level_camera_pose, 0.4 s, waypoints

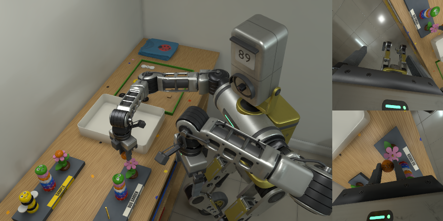R -160 909 700, 0 100 0, 72 0 -69, 33. L 63 669 448, 0 100 0, -33 0 95, 110. Base. Camera 1069, 0 69 73, 100 -1 0
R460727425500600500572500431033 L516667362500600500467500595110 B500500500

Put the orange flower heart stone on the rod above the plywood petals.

R460729417500600499578500438025
